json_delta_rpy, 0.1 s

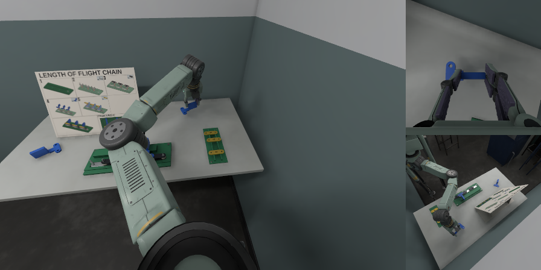R 924 -5 88, 41 5 -91, 34 -94 10, 49. Base. Camera 238 -7 525, 70 -6 -71, -8 -100 0

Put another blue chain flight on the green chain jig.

{"arm": {"position": {"x": -14.4, "y": 17.1, "z": 4.0}, "rotation": {"roll": -0.9, "pitch": 0.3, "yaw": 3.9}, "grip": 0.33}}
